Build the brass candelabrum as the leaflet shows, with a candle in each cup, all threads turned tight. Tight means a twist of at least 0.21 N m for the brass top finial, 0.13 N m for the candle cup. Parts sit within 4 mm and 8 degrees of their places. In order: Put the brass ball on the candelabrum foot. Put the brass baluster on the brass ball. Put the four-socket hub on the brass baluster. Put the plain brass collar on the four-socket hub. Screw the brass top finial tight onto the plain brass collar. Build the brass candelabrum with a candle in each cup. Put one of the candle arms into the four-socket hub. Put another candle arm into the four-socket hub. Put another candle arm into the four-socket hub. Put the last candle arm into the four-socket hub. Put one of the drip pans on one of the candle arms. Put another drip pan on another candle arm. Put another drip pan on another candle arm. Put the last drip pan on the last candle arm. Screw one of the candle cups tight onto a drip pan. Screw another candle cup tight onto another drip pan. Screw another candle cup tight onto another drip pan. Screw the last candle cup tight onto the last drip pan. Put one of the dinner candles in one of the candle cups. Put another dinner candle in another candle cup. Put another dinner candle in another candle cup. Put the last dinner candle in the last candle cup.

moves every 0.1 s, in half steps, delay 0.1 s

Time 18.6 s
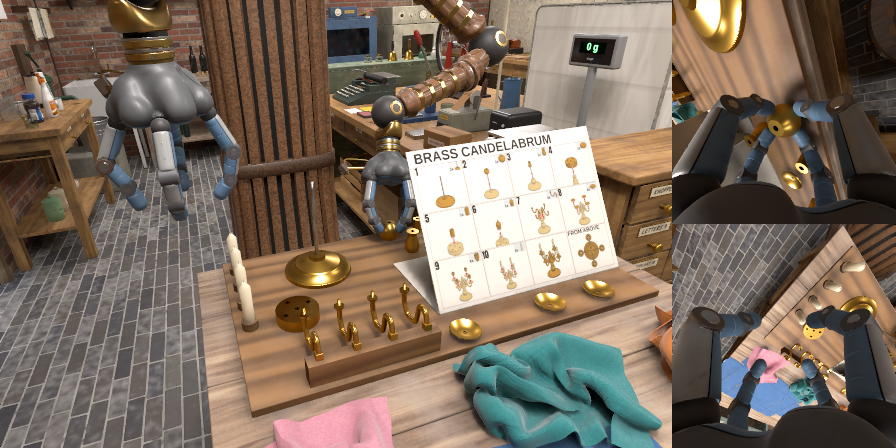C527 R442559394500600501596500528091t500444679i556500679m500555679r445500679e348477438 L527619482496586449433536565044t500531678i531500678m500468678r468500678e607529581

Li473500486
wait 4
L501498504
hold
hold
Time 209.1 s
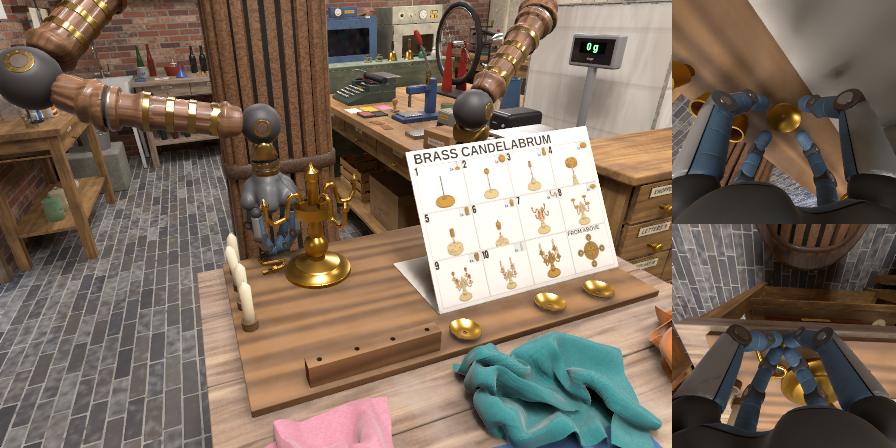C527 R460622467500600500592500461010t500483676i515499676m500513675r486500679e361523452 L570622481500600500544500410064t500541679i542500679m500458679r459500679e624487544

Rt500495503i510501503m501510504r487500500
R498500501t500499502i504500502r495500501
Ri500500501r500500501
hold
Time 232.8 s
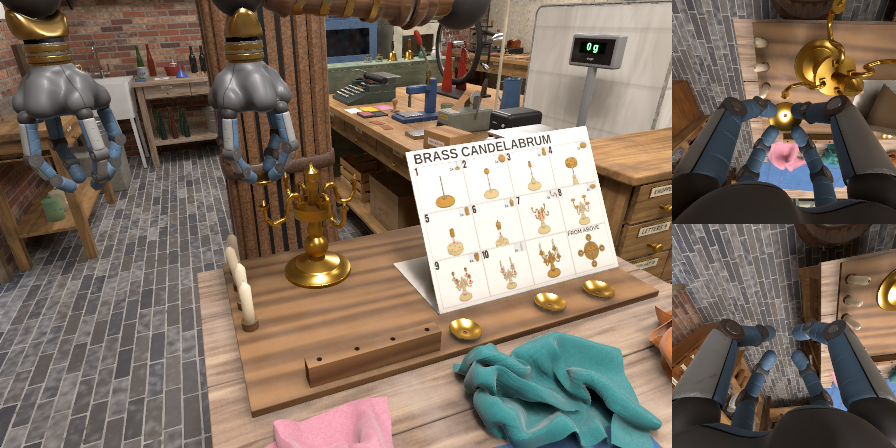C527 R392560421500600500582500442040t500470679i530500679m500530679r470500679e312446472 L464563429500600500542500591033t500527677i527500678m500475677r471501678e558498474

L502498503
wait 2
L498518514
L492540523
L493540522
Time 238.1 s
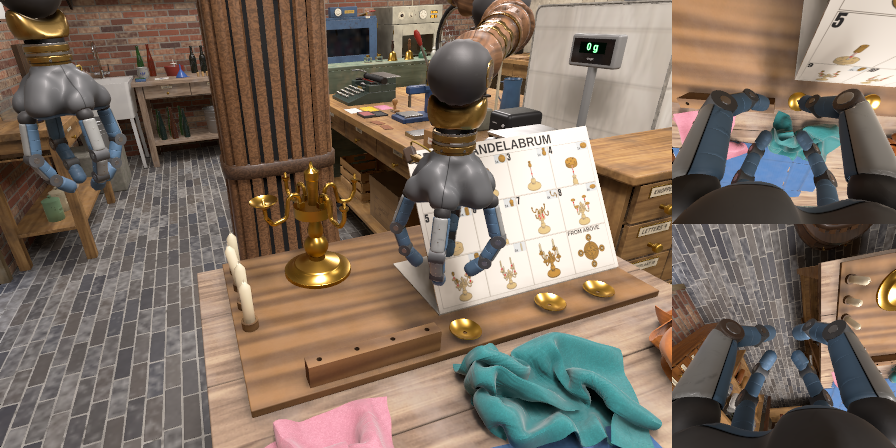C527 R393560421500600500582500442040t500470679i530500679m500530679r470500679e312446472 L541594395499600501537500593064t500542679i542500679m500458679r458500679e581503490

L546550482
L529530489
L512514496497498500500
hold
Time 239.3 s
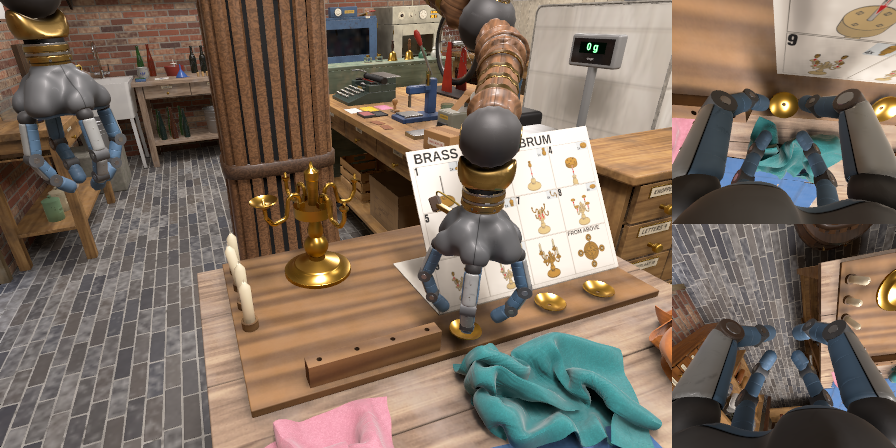C527 R393560421500600500582500442040t500470679i530500679m500530679r470500679e312446472 L551614393500600500536500593064t500542679i542500679m500458679r458500679e575510490

L499530506
hold
L501502504
L502498503
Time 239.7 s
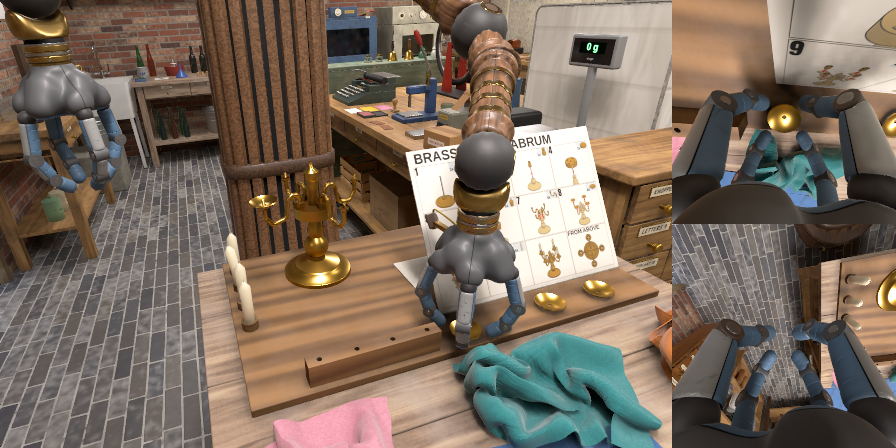C527 R392560421500600500582500442040t500470679i530500679m500530679r470500679e312446472 L550622394500600500536500593064t500542679i542500679m500458679r458500679e572514490

hold
Lt500497500i497500500m500504500r503500500
Lt500495500i495500500m500506500r505500500
Li495500500
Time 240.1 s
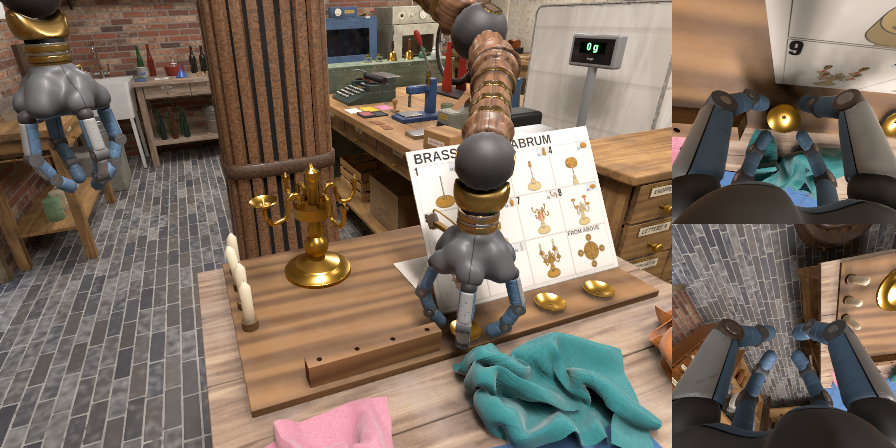C527 R393560421500600500582500442040t500470679i530500679m500530679r470500679e312446472 L550622394500600500536500593061t500540679i541500679m500460679r459500679e572514490

Lt500495500i495500500m500506500r505500500
Lt500495500i495500500m500506500r505500500
Lt500495500i495500500m500506500r505500500
Lt500495500i495500500m500506499r505500500
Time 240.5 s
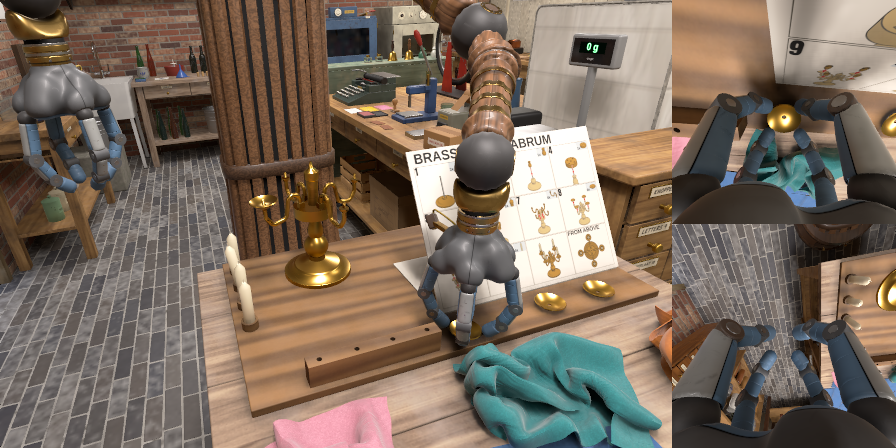C527 R392560421500600500582500442040t500470679i530500679m500530679r470500679e312446472 L550622394500600500536500593048t500534679i535500679m500467679r465500679e572514490

Lt500495500i495500500m500507499r505500500
Lt500500501i494500500m500501499r501500500
Lt500498499i496500498m500504498r504500498
Lt500495497i492500496m500508496r508500496
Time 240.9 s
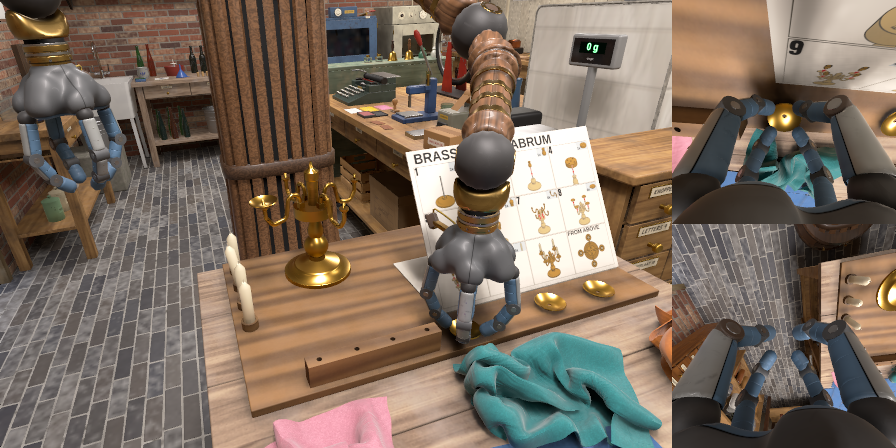C527 R392560421500600500582500442040t500470679i530500679m500530679r470500679e312446472 L550621394500600500536500593041t500531680i531500680m500470679r468500679e572514490

Li494500496m500507497
Lt500495498i494500497m500507497r507500497
Lt500497499i494500497m500507497r508500497
Lt500497499i492500497m500508497r509500497
Lt500496498i491500496m500509496r510500496
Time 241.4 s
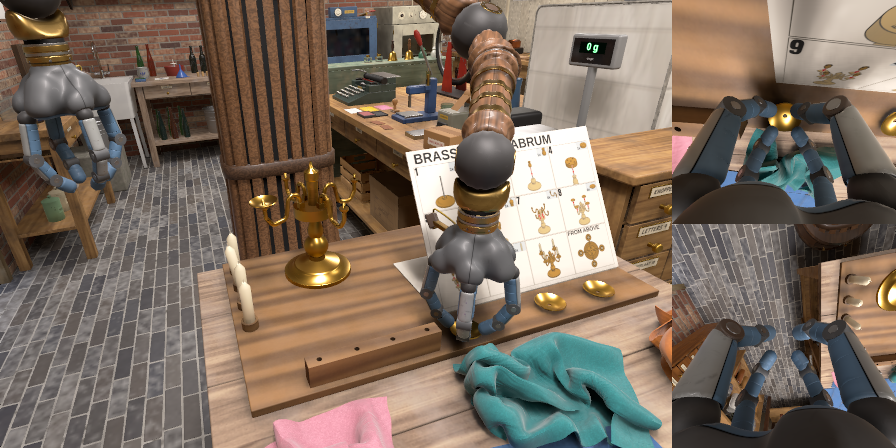C527 R392560421500600500582500442040t500470679i530500679m500530679r470500679e312446472 L550621394500600500536500593033t500526677i528500677m500474677r471500678e572514490

Li490499496m500511496r511500496
L501496504t500495498i489499495m500512495r512500495
L499470506t500494497i487499494m500513494r513500494
L496440508500502500500
L484416519500512500500e538468505
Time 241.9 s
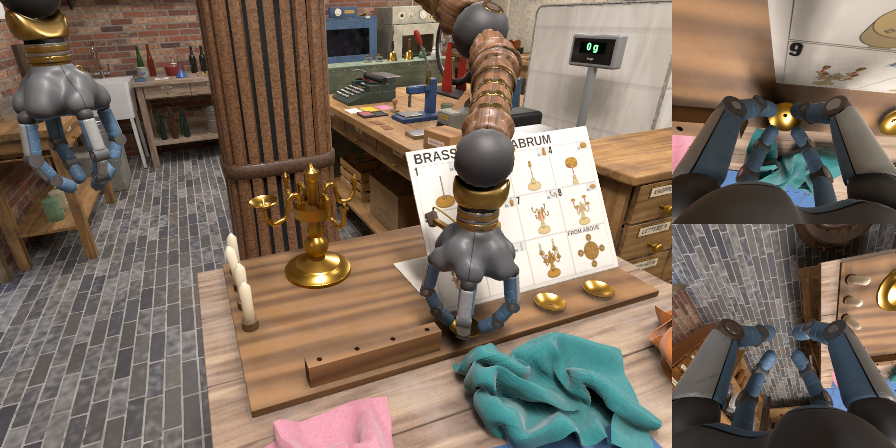C527 R393560421500600500582500442040t500470679i530500679m500530679r470500679e312446472 L550619394500600500535500594033t500526677i528501678m500474678r471500678e574513490

L472408530500522500500e543462509
L464406535500528500500e537464508
L459406539501530502500e531464503
L455408541503530500500e527464503
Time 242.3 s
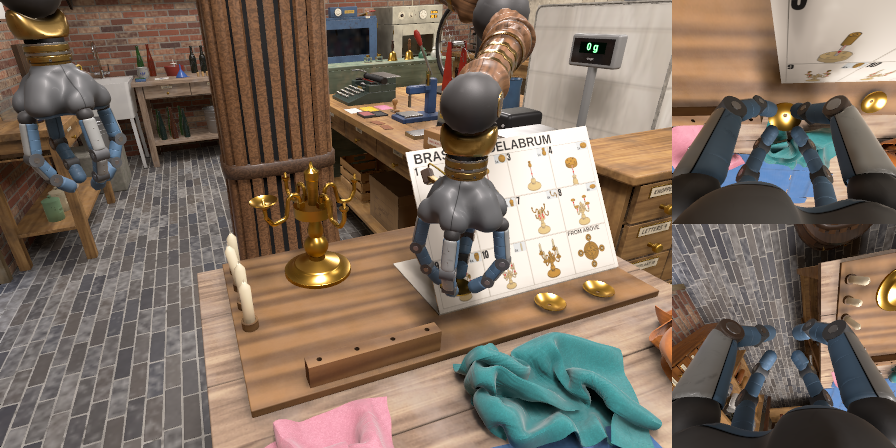C527 R393560421500600500582500442040t500470679i530500679m500530679r470500679e312446472 L544600399501600499548501588033t500526677i528501678m500474678r471500678e584506494

L457408540503528500500e522464500
L457408540503528500500e519458496
L458406541503530500500
L458406541501530502500
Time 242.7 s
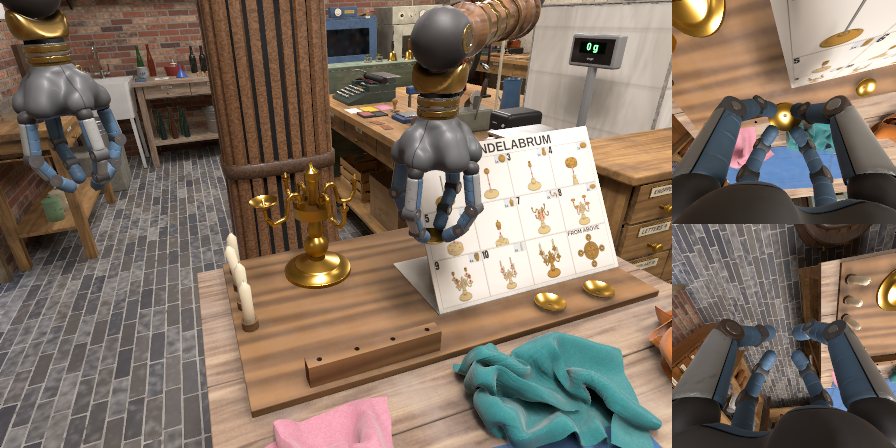C527 R392560421500600500582500442040t500470679i530500679m500530679r470500679e312446472 L535580407501600499566500575033t500526677i528501678m500474678r471500678e591497495

L455408541501530502500
L451412544503530500500e501458484
L444420549503532500500e501456484
L434438559503534500500e493472483
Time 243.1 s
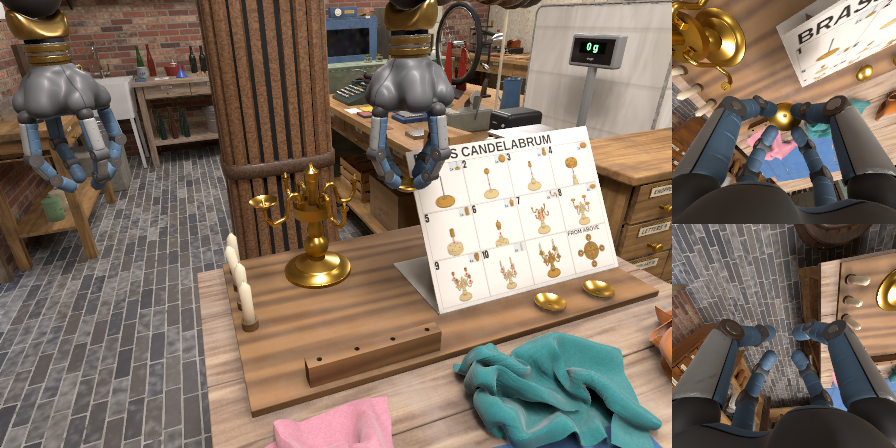C527 R393560421500600500582500442040t500470679i530500679m500530679r470500679e312446472 L525560416501600499581500558033t500526677i528501678m500474678r471500678e595489495

L427456566503534500500e487484482
L423476571503532500500e482494481
L421490572501530502500e480502482
L418502575501530502500e472508478
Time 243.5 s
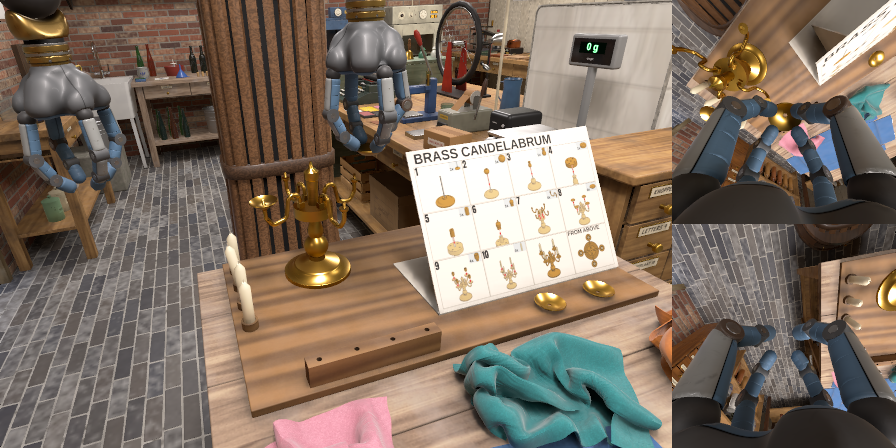C527 R392560421500600500582500442040t500470679i530500679m500530679r470500679e312446472 L510550430501600499593500537033t500526677i528501678m500475678r471500678e593484492

L420510573501530502500e468510476
L421516572501530502500
L421522572503528500500
L423526571503528500500
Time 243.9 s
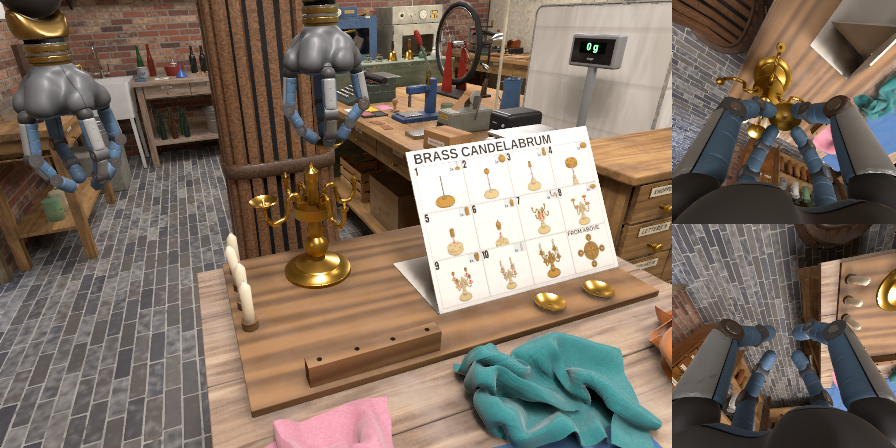C527 R392560421500600500582500442040t500470679i530500679m500530679r470500679e312446472 L492552445500600499599500515033t500527677i528500678m501475678r471499678e587486487

L424530570501530502500
L426532569500528500500e451516471
L431528565500526500500
L447520550501520502500
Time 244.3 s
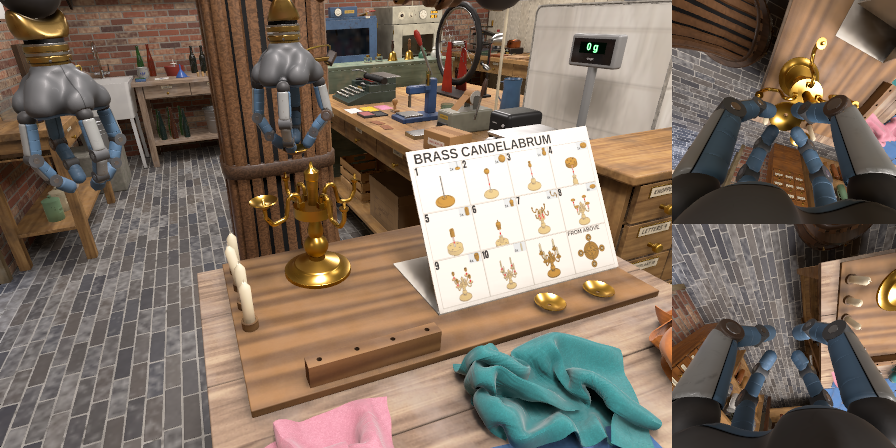C527 R392560421500600500582500442040t500470679i530500679m500530679r470500679e312446472 L475559460500600500600499493033t500527677i527499678m501476677r471499678e576491481

L467514533501512502500
L487506516
hold
hold
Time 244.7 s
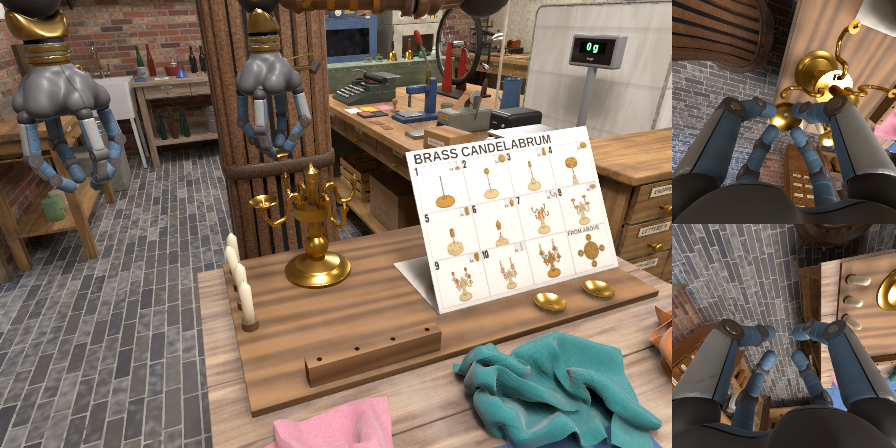C527 R392560421500600500582500442040t500470679i530500679m500530679r470500679e312446471 L466563468500600500598500482033t500528677i527499678m501476677r471499678e569493478

hold
L502498503500502500500
hold
hold
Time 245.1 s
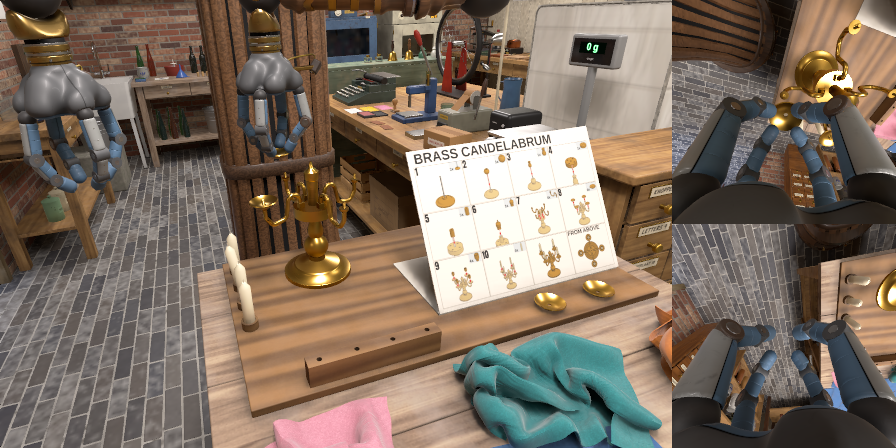C527 R393560421500600500582500442040t500470679i530500679m500530679r470500679e312446472 L466562468500600500598500482033t500528677i527499678m501476677r471499678e570493478

hold
L510520510498500501500
L517540517
L514540517
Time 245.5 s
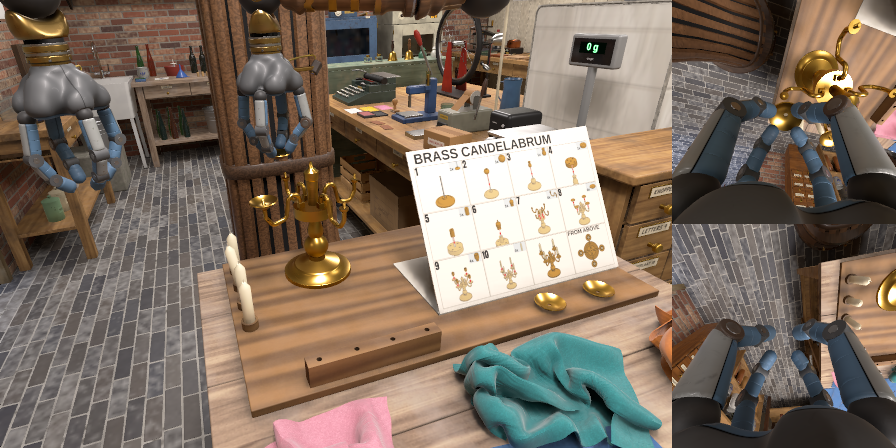C527 R392560421500600500582500442040t500470679i530500679m500530679r470500679e312446472 L467564468500600500598500482033t500528677i527499678m501476677r471499678e571494479

L507530510
L503518505
L502510503
L501508502
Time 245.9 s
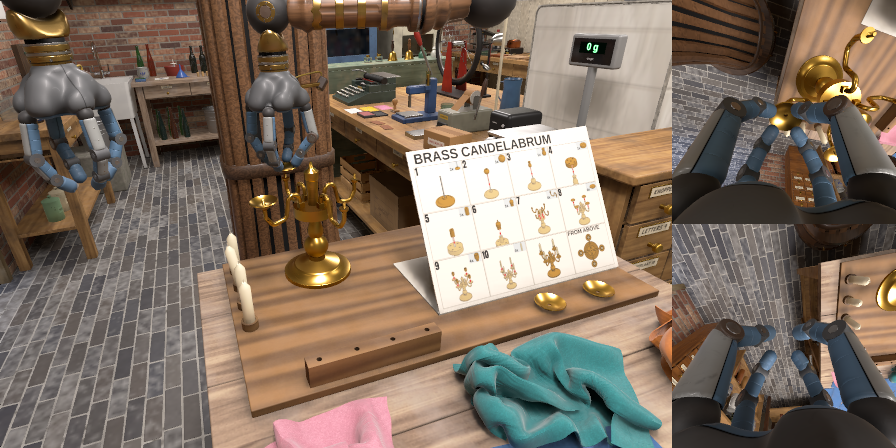C527 R393560421500600500582500442040t500470679i530500679m500530679r470500679e312446472 L469571470500600499598500482033t500528677i527499678m501476677r471499678e572498481

L501506502
L502504503
hold
hold
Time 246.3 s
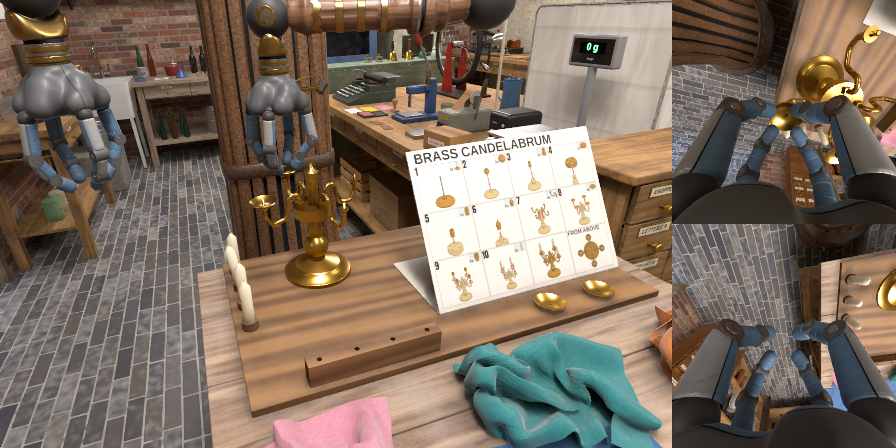C527 R392560421500600500582500442040t500470679i530500679m500530679r470500679e312446472 L469573470500600500598500482033t500528677i527499678m501476677r471499678e572499482

hold
L501506502
L501512502
L502510503
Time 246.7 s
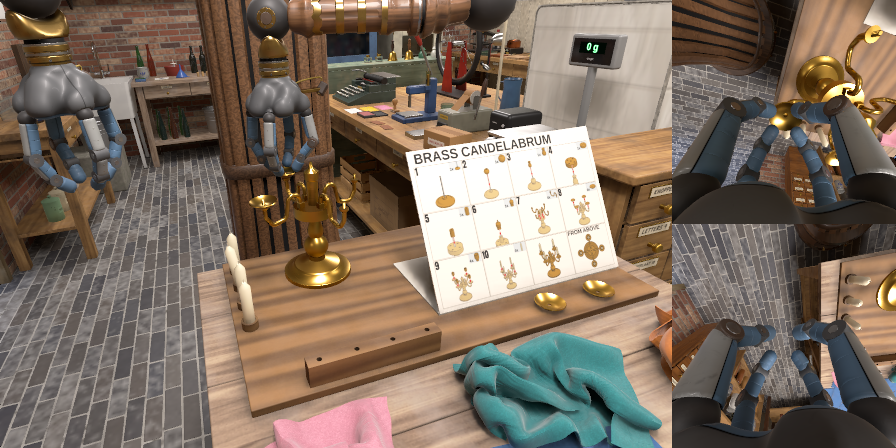C527 R392560421500600500582500442040t500470679i530500679m500530679r470500679e312446472 L469574470500600500598500482033t500528677i527499678m501476677r471499678e572499482

L502502503
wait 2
Li488501494m499511495
Lt500498498i494501496m499504497r507501496
Lt500507500i505501499m499492500r496501499
Lt500513502i513501501m500484502r488501501
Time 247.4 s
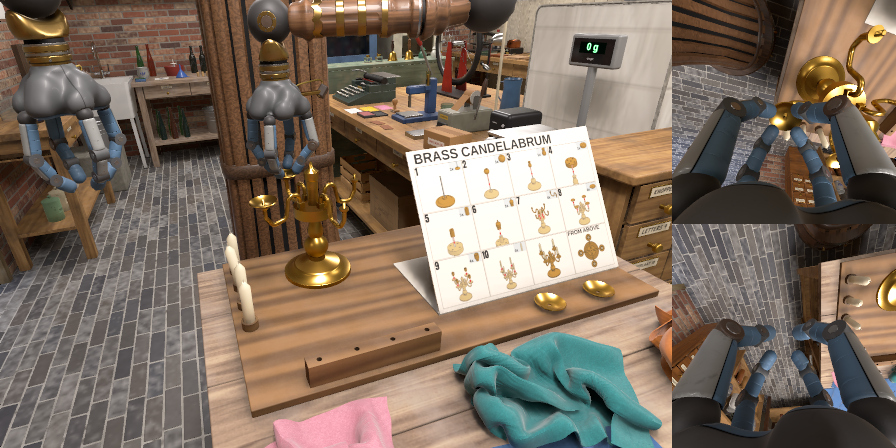C527 R392560421500600500582500442040t500470679i530500679m500530679r470500679e312446472 L469575470500600499598500482033t500528677i528499678m500476677r471499678e572500482

Lt500514502i514501502m500481503r486501502
Lm500487502
Lt500503501r495500501
Lt500501500m500499500r499500500
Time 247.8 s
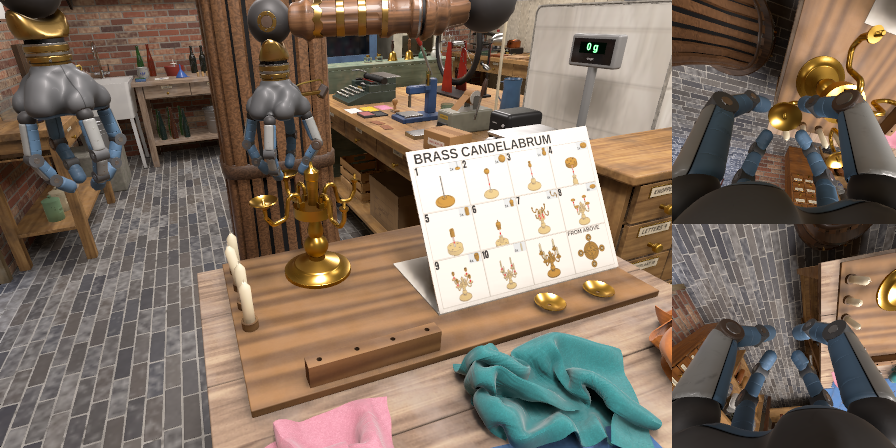C527 R393560421500600500582500442040t500470679i530500679m500530679r470500679e312446472 L469575470500600499598500482063t500541679i540500679m500459679r459500679e572500482

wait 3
Lt500499500
hold
hold
L501492502
L504462499e504478492
L513434494e513460491
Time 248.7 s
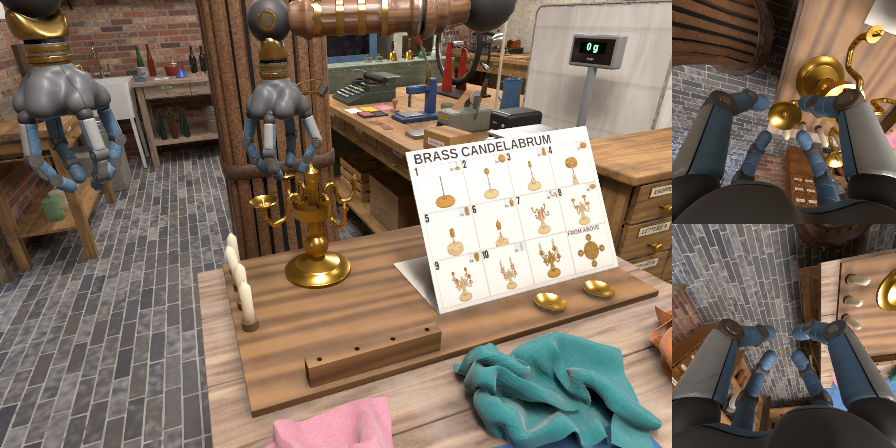C527 R392560421500600500582500442040t500470679i530500679m500530679r470500679e312446472 L469574470500600500598500482064t500541679i542500679m500458679r458500679e572500482

L535434470501502502500e530454501
L560446446501504502500
L574458431500506500500
L579466428500506500500
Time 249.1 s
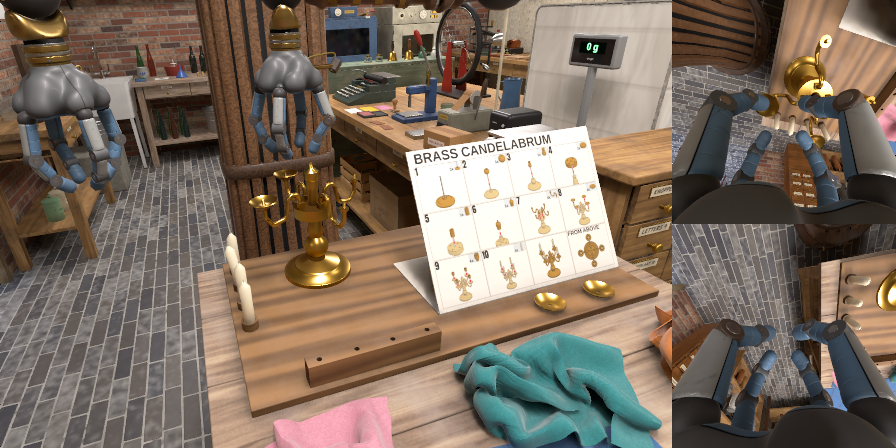C527 R392560421500600500582500442040t500470679i530500679m500530679r470500679e312446471 L478560461499600500598501479064t500541679i542500679m500458679r458500679e579491483

L579468428500504500500
L577470429499504498500e537464518
L579472432499506498500e534462518
L583476434499506498500
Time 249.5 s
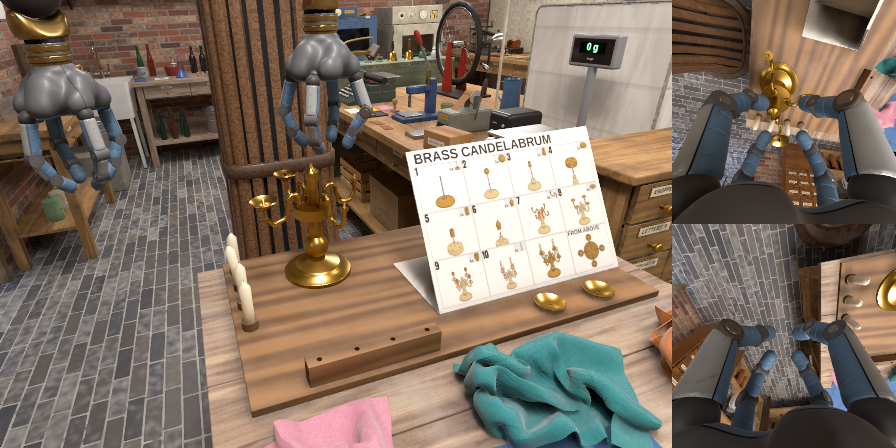C527 R393560421500600500582500442040t500470679i530500679m500530679r470500679e312446472 L495554444499600500597501475064t500541679i542500679m500458679r458500679e589483488

L588480438499504498500
L594486442500504500500
L596492445498506501500e531484527
L598496448497506500500
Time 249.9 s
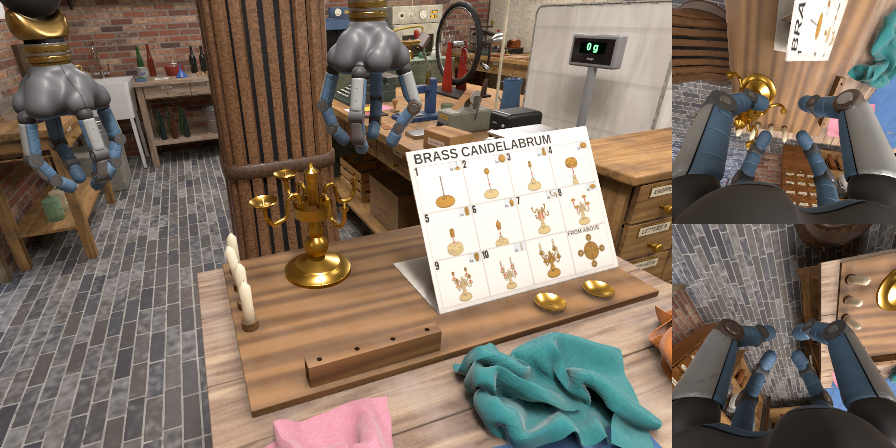C527 R392560421500600500582500442040t500470679i530500679m500530679r470500679e312446472 L515550430499600501596501471064t500541679i542500679m500458679r458500679e597479494

L598506456499504498500
L597516461499504498500
L598532466499506498500e519506523
L594546471499506498500
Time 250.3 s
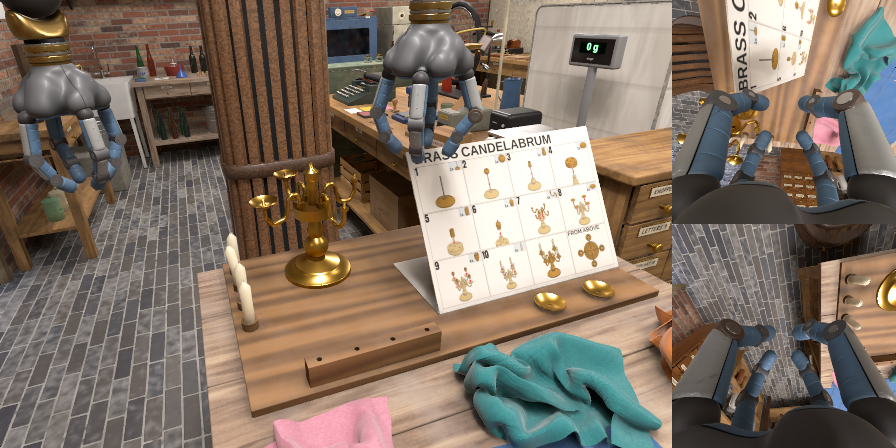C527 R393560421500600500582500442040t500470679i530500679m500530679r470500679e312446472 L536553420499600500594501467064t500541679i542500679m500458679r458500679e603477500

L587560478497506500500
L580572485497504500500
L576578490499504498500e502532513
L572582491499506498500e498532511
